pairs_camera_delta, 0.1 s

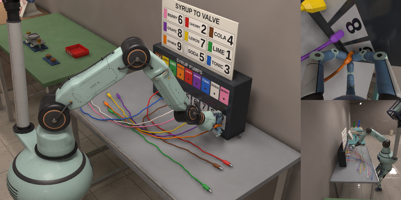R 309 115 1780, 66 24 72, 75 -8 -66, 17, tips 0 -20 132, 11 5 131, -16 8 132. Base. Camera 1101, 0 -85 -52

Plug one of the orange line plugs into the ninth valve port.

position x=+0 y=+3 z=+0 rotation rx=+5.2 ry=+3.6 rz=-6.0 grip=+14 thumb thumb_x=+0 thumb_y=-5 thumb_z=+0 index index_x=+8 index_y=+6 index_z=+1 middle middle_x=-5 middle_y=+3 middle_z=+0 | base forward=+0 left=+0 turn_left=+0.0
